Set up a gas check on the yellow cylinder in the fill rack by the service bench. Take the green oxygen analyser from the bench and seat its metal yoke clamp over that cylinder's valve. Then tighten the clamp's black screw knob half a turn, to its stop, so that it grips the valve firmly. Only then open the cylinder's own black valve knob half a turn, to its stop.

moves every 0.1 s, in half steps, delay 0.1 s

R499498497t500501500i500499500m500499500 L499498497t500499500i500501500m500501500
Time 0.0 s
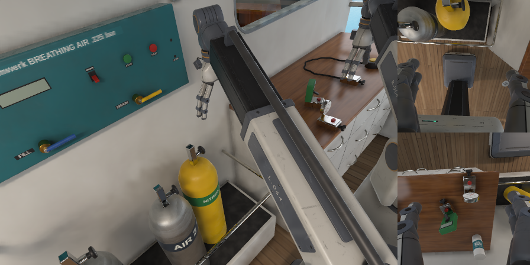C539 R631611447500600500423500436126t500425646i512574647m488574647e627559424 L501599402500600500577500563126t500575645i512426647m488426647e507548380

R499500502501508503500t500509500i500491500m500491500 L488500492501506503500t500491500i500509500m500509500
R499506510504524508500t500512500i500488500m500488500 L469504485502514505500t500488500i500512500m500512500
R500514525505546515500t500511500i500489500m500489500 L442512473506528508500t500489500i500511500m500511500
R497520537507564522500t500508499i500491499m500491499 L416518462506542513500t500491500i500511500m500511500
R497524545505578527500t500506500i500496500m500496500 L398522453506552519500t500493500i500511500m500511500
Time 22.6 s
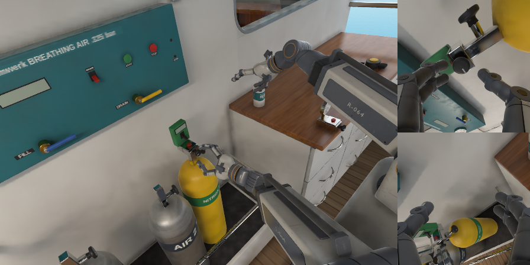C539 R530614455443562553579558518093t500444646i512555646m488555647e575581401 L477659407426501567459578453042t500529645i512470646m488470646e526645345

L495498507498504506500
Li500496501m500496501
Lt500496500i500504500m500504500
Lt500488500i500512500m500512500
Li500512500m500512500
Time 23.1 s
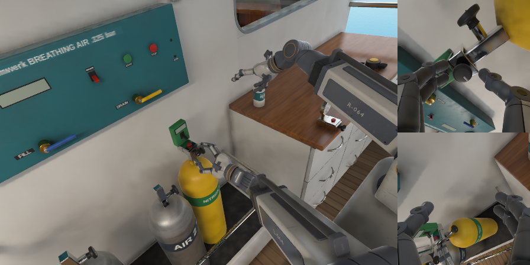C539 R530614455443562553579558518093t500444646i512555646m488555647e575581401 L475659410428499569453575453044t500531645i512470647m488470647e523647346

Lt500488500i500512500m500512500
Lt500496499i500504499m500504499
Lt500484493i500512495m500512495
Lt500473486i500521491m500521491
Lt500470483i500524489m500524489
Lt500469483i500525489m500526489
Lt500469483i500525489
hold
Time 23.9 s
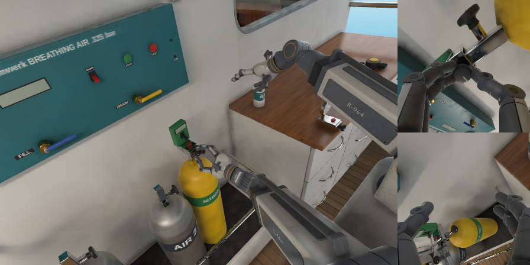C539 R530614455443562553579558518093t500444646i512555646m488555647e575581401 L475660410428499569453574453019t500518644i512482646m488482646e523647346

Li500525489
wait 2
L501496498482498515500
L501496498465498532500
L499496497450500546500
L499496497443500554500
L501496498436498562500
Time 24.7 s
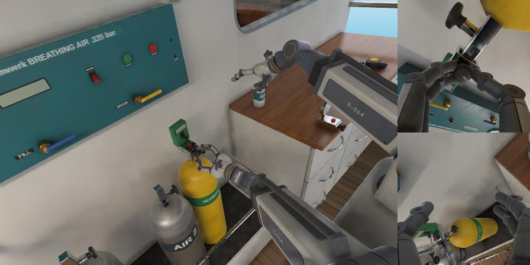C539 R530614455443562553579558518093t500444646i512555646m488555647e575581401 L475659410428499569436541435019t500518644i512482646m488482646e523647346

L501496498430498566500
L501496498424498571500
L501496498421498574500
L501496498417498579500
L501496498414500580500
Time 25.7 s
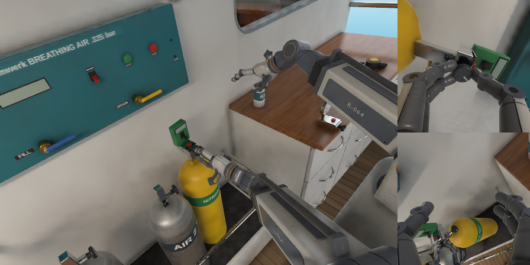C539 R530614455443562553579558518093t500444646i512555646m488555647e575581401 L476659410428499569494400493019t500518644i512482646m488482646e524646346

L503498499426500571500
L503498499432500565500
L501498498438500561500
L501498498445498553500
L501498498455500543500
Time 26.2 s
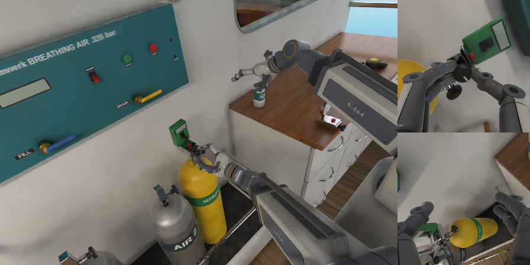C539 R530614455443562553579558518093t500444646i512555646m488555647e575581401 L476659410428499569542420543019t500518644i512482646m488482646e524646347

L501498498474500527500
L501498498
L501498498497500503500
hold
hold
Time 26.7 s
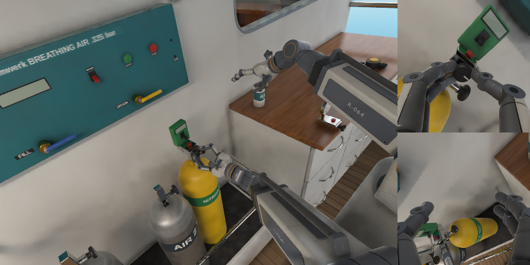C539 R530614455443562553579558518093t500444646i512555646m488555647e575581401 L476659410428499569553435554019t500518644i512482646m488483646e524646347

hold
Lt500483493i500513495m500513495
Lt500501500i500501500m500501500
Lt500501500i500499500m500499500
Lt500502500i500498500m500497500
Lt500503500i500497500m500496500
Lt500508500i500492500m500491500
Lt500512500i500489500m500487500
Lt500509500i500491500m500491500
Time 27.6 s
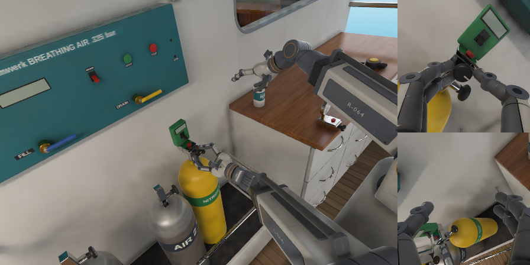C539 R530614455443562553579558518093t500444646i512555646m488555647e575581401 L476659410428499569553435555032t500525645i512476646m488476646e524646347

Li500495500
hold
L507498492504498495500
L523498478508492484500
L535496474522490468500
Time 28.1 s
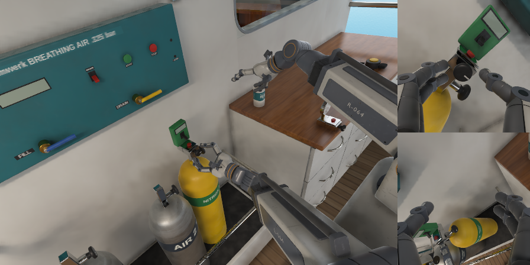C539 R530614455443562553580558518093t500444646i512555646m488555647e575581401 L477659408426501568549432554046t500532645i512469646m488469646e526646346

L538498482541490449500
L531502496558490438500
L523504506566490432500
L518504510569490431500t500504500i500496500m500496500
L515504512571490432500
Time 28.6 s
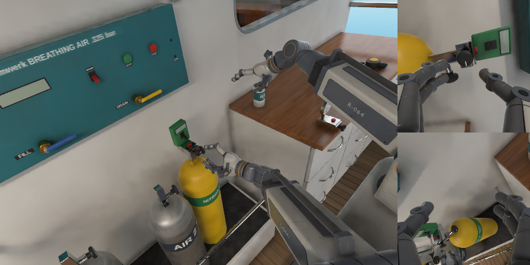C539 R530614455443562553579558518093t500444646i512555646m488555647e575581401 L484660407424509564507403521047t500532645i512469646m488469646e532643346

L515504512572488434500m500497500
L512506513572486434500
L512506513571486432500
L511506512571486432500
L508504513573484432500
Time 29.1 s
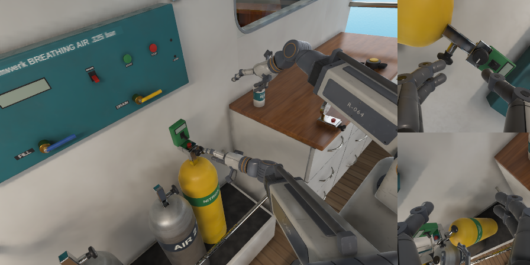C539 R530614455443562553579558518093t500444646i512555646m488555647e575581401 L488662411424515563448427456053t500536645i512465646m488465646e535641350

L506506513572482434500
L504506512572482434500
L502508511572480434500
L500506513572478434500
L500508513570478434500
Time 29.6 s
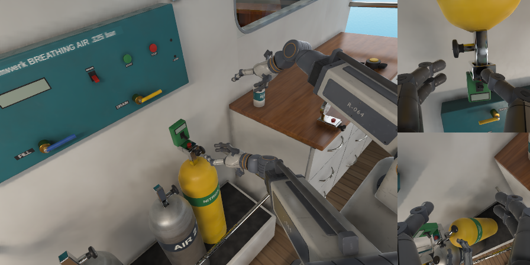C539 R530614455443562553579558518093t500444646i512555646m488555647e575581401 L489664414424520562436494423053t500536645i512465646m488465646e536641353

L498508512570478434500
L495508513572476434500
L495508513571474436500
L493508513571472436500
L492508512569472437500
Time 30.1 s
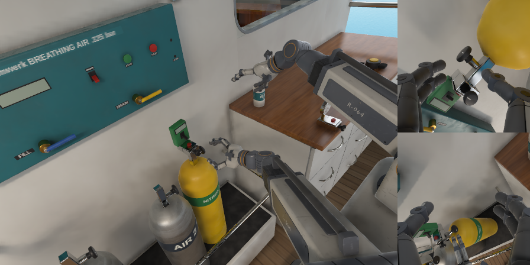C539 R530614455443562553579558518093t500444646i512555646m488555647e575581401 L488667418425526560471569434053t500536645i512465646m488465646e535640358

L490508511566472439500
L490508511559476449500
L493506508546482461500
L496502505528488476500
hold
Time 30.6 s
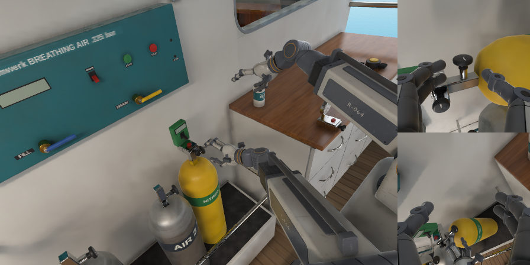C539 R530614455443562553579558518093t500444646i512555646m488555647e575581401 L486670421425531559521595476054t500536645i512465646m488465646e532640362

L499498497503498497500
hold
L501498498
L500498500t500497500i500503500m500503500
L491502507t500495500i500504500m500504500
L480506514502500501500t500498500i500502500m500502500
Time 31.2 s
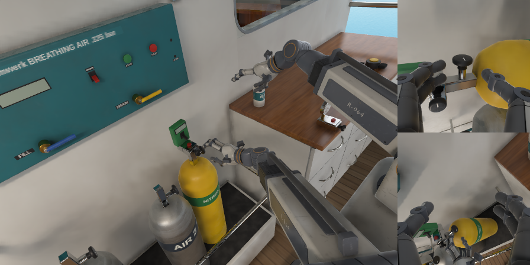C539 R530614455443562553579558518093t500444646i512555646m488555647e575581401 L486670421425531559522595477053t500536645i512466646m488466646e532640362

L472510520504500501500t500493499i500505499m500505499
L470512523505502504500t500500501i500500501m500500501
L472512524505502504500i500499500m500499500
L476510519t500503501
L486504510i500499500m500499500
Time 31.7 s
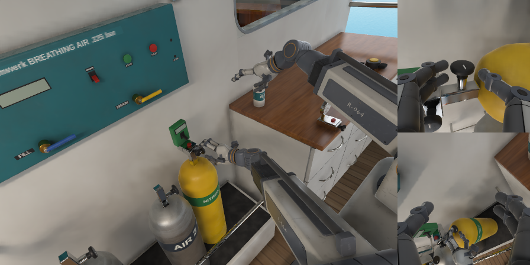C539 R530614455443562553579558518093t500444646i512555646m488555647e575581401 L479672426425528560520596480046t500532645i512469647m488469647e527645367

L495500502
hold
Lt500495500i500504500m500504500
Lt500488500i500512500m500512500
Lt500488500i500512500m500512500
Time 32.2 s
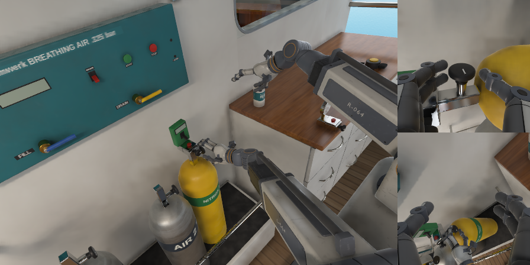C539 R530614455443562553579558518093t500444646i512555646m488555647e575581401 L478673428425528560520596480045t500531646i512469647m488469647e526646368

Lt500488500i500512500m500512500
Lt500494498i500504499m500502499
Lt500481492i500514495m500509496
Lt500470484i500523490m500518491
Lt500468483i500525489m500520491
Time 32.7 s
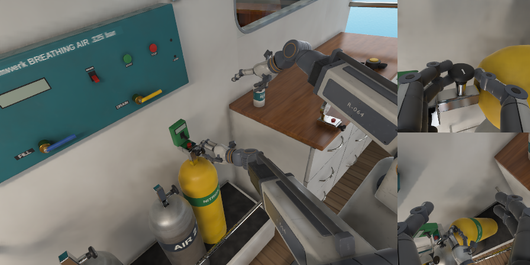C539 R530614456443562553579558518093t500444646i512555646m488555647e575581401 L478674428425528560520596480027t500523646i512477647m488480646e526646368

Lt500466482i500521492m500525490
Li500507499m500527489
Li500499502m500528488
Li500497503m500529488
L499490497496500494500
L497488497486500485500
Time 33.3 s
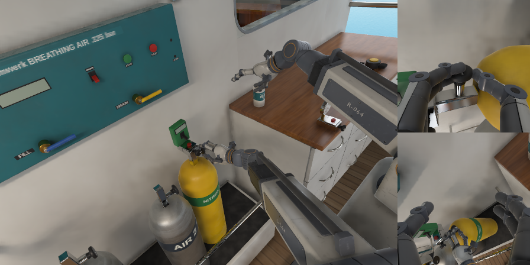C539 R530614456443562553579558518093t500444646i512555646m488555647e575581401 L478674428425528560520596480016t500520644i512494641m488479645e526646369

L496486499476498472500
L494484498468498463500t500470484i500497502m500529488
L494482500462500457500
L493484502457500453500
L492484504455500452500t500471485i500495502m500528488
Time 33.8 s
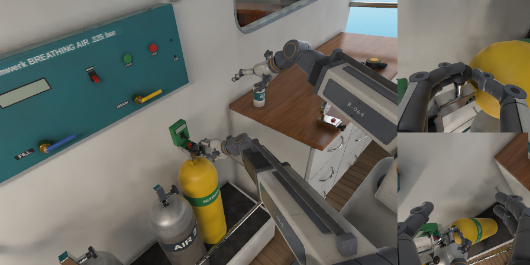C539 R531614456442562553579558518093t500444646i512555646m488555647e575581401 L478673428437561548544579457016t500519644i512494642m488479646e519627376

L492486504456500450500
L490488505456500450500
L490490505457500453500
L492492506462500459500
L492494506468500463500
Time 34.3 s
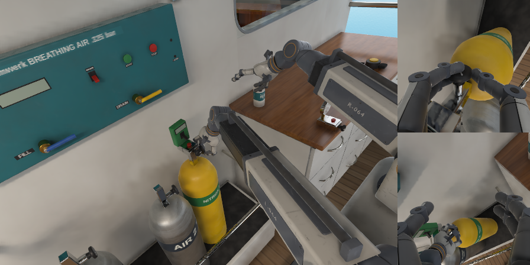C539 R531614455442562553579558518093t500444646i512555646m488555647e575581401 L478672428464591521566541436016t500519644i512493642m488478646e505614391

L492494506478500473500t500485494i500498501m500515495
Lt500501500i500501500m500501500
Lt500502500i500499500m500499500
Lt500502499i500496500m500497500
Lt500502499i500494501m500496500
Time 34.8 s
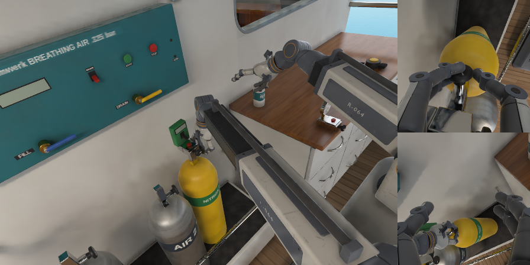C539 R530614455442562553579558518093t500444646i512555646m488555647e575581401 L477672428481598506571518432019t500522645i512494642m488478646e496610401

Lt500507500i500482503m500491501
Lt500511501i500473505m500487501
Li500470504m500490501
Lt500505500i500474502m500497500
Lt500501500i500485501m500502500
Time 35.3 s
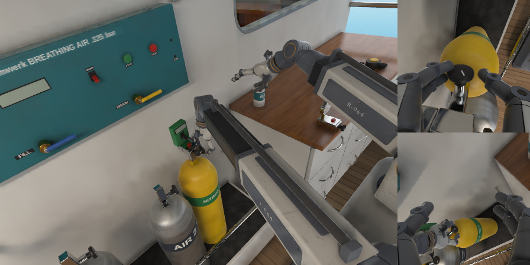C539 R530614456443562553579558518093t500444646i512555646m488555647e575581401 L477672428482598506571517432049t500533645i512467646m488465647e495610401

L503498497506500506500i500501500
L504500495519500519500i500508500
L505502491532500535500i500509500
L507502492543500547500
L507502492549500553500
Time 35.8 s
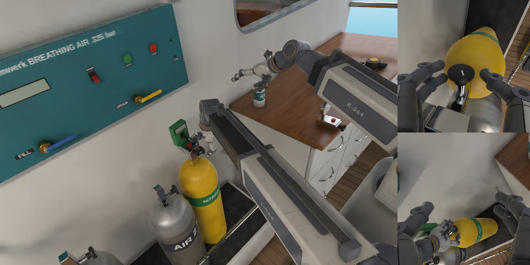C539 R530614456443562553580558518093t500444646i512555646m488555647e575581401 L477672428470594517568533435049t500533645i512465646m488468647e501612394

L507504492554500557500
L505506491555500555500
L506506494551500554500
L505506498547502548500
L505506498542502543500
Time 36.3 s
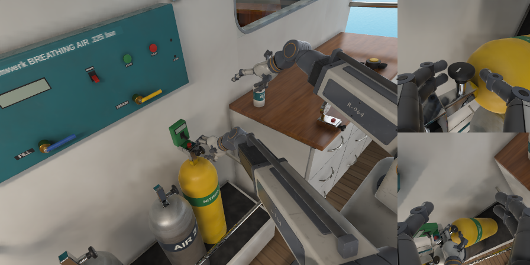C539 R530614455443562553580558518093t500444646i512555646m488555647e575581401 L477673427434556550541583461048t500533645i512467646m488468647e521631373

L503504499531502532500t500493500i500507500m500508500
L504500499517500519500t500489500i500512500m500512500
Lt500489500m500512500
Lt500489500i500512500m500511500
Lt500493497i500505498m500504498
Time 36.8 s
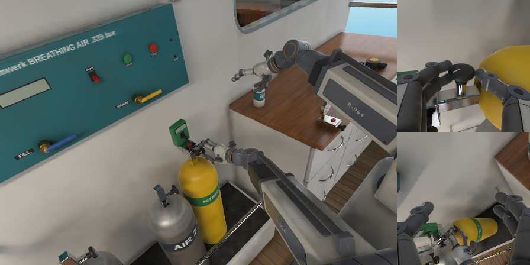C539 R530614455443562553579558518093t500444646i512555646m488555647e575581401 L478673428425528560520596480031t500525645i512475647m488477647e526646368

Lt500483493i500512495m500511495
Lt500478490i500515494m500515493
Lt500477490i500514495m500516494
L499494497498500495500t500480491i500506498
L497490497486500485500t500477489m500519492
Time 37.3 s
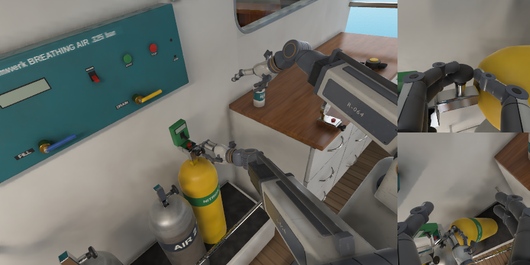C539 R530614456443562553579558518093t500444646i512555646m488555647e575581401 L478674428425528560520596480021t500522644i512487643m488480646e526646369

L497488497475500474500t500474487i500503499m500522491
L494486498468500465500t500471485i500505499m500524490
L494486500462500459500
L494486500457500455500t500468484i500507499m500527489
L493486502455500452500
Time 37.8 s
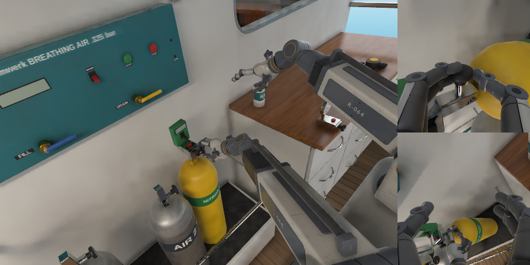C539 R531614456442562553579558518093t500444646i512555646m488555647e575581401 L478673428436560549543580458018t500521644i512490642m488480645e519628376

L492488504454500450500
L492488504456500450500i500503499m500529488
L492490506457502453500
L490492505462502459500t500470484i500499500
L492494506466500465500
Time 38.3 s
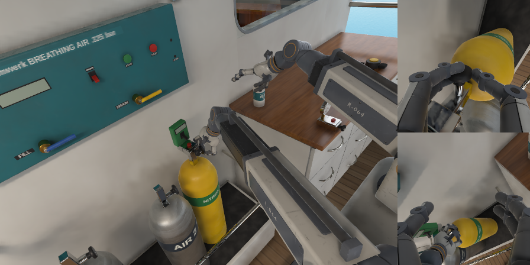C539 R530614455442562553579558518093t500444646i512555646m488555647e575581401 L478672428464590522566542437016t500519644i512493642m488479645e506614390

L492496504476500472500t500483493m500517494
L495496502486500485500t500498500i500501500m500502500
L496498501t500501500i500499500m500499500
Lt500502499i500497500m500498500
Lt500502499i500495500m500496500
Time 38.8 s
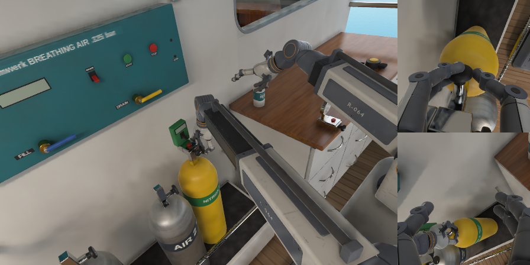C539 R530614455443562553579558518093t500444646i512555646m488555647e575581401 L477672428481598505571517432019t500522645i512493642m488478645e496610401

Lt500506500i500486503m500492501
Lt500512501i500474504m500487501
Li500471504m500488501
Lt500506501i500473503m500496501
Lt500501500i500480501m500501500
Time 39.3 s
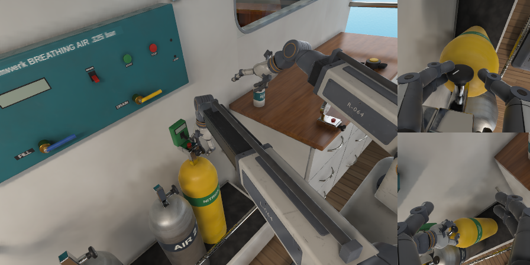C539 R530614456443562553579558518093t500444646i512555646m488555647e575581401 L477672428482598505571517432049t500533645i512469646m488465646e495610401

L503498499506500506500i500499501m500503500
L503498497519500519500i500508500
L505500493533500533500
L508502490542500544500
L506504489548500551500i500503500
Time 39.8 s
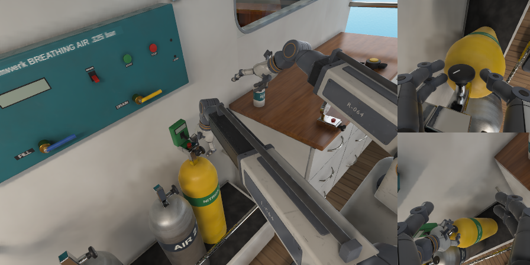C539 R530614456443562553580558518093t500444646i512555646m488555647e575581401 L477672429470594516568533435050t500533645i512465647m488467647e501612394

L507504492552500557500
L505504493554500557500
L506506496553502555500
L506506496548502549500
L507508498542502544500
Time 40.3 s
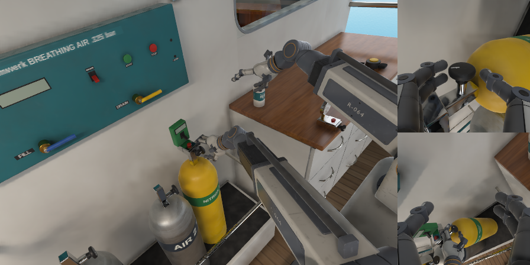C539 R530614455443562553580558518093t500444646i512555646m488555647e575581401 L477673428435557550541582460048t500533645i512468647m488468647e520631373

L504504499532500535500
L503500499519500519500
L501496498
hold
hold
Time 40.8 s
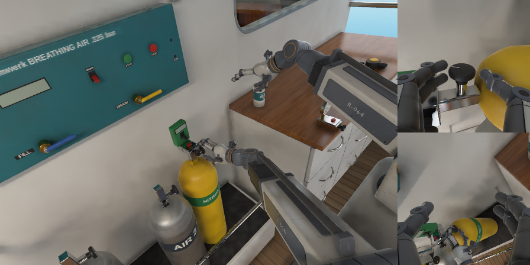C539 R530614455443562553579558518093t500444646i512555646m488555647e575581401 L478673428425528560520596481048t500533645i512468647m488468647e526646368

Lt500498500i500502500m500503500
Lt500490500i500511500m500511500
Lt500489500i500512500m500512500
Lt500489500i500512500m500512500
Lt500499499i500501499m500501499
Lt500490496i500508497m500506497
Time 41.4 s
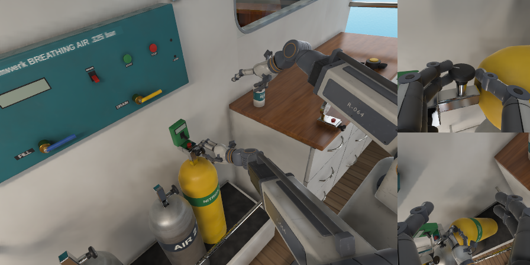C539 R530614455443562553579558518093t500444646i512555646m488555647e575581401 L478673428425528560520596481031t500525646i512476647m488478647e526646369

Lt500481492i500515494m500512495
Lt500476490i500518493m500516494
Lt500476490m500516494
L499494497493500491500i500506498m500517493
L497490497483500481500t500477490i500499502m500519493
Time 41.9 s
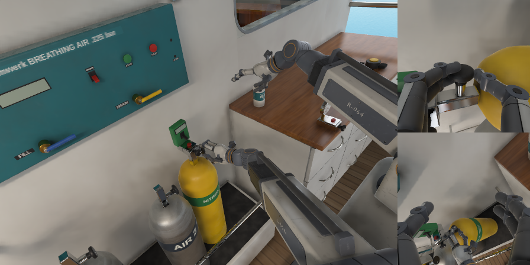C539 R530614456443562553579558518093t500444646i512555646m488555647e575581401 L478674428425528560520596480019t500522644i512490641m488480645e526645369

L497488497474500472500t500474487i500500501m500522491
L496486499469500468500t500471485i500503500m500524490
L494486500465500462500
L494486500460500456500t500468484i500507499m500528489
L493486502457500453500i500506499
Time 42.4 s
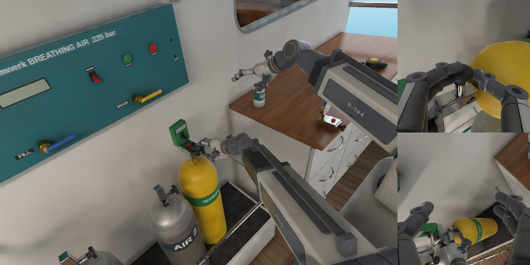C539 R531614456442562553579558518093t500444646i512555646m488555647e575581401 L478673428436560549543580458018t500521644i512491642m488480645e519627376

L492488504457500453500
L492488506457500453500i500503499m500530487
L492490506457502453500
L490492505460502456500t500471485i500499500
L490494505463500459500
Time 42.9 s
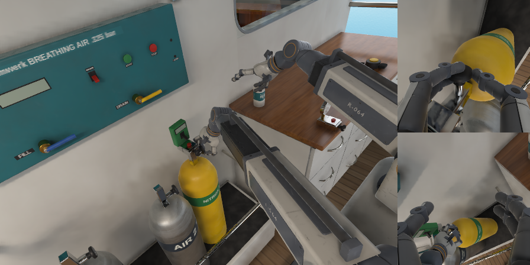C539 R530614455442562553579558518093t500444646i512555646m488555647e575581401 L478672428467592520567538436016t500519644i512494642m488479645e502612393

L492494506466500465500
L492496506471500468500t500475488m500526489
L492498504482500479500t500489496m500512497
Lt500501500m500500501
Lt500501500i500497501m500498501
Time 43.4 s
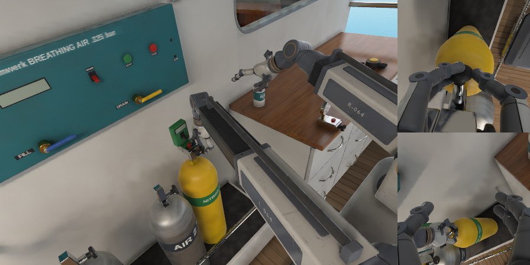C539 R530614455442562553579558518093t500444646i512555646m488555647e575581401 L477671428489599498572507431017t500520644i512494642m488479645e491609406

L498500499t500502500i500495501m500496501
Lt500502499i500494501m500495500
Lt500510500i500478503m500488500
Lt500512500i500472504m500487500
Lt500509501i500470503m500492500
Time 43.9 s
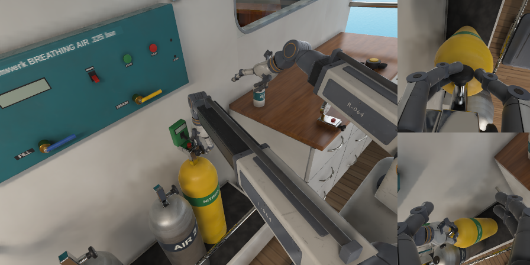C539 R530614456443562553579558518093t500444646i512555646m488555647e575581401 L477672429490600498572505431028t500526644i512488643m488473646e490609406

Lt500503501i500476502m500499501
Li500493501
Li500505500
Li500509500
Li500507500
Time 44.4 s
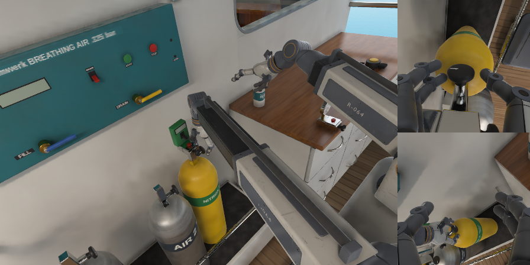C539 R530614456443562553579558518093t500444646i512555646m488555647e575581401 L477672429491600497572505431053t500534645i512461647m488467647e490609406

hold
hold
L506480496t500502500i500499500m500499500
L514462490
L531440485506500506500
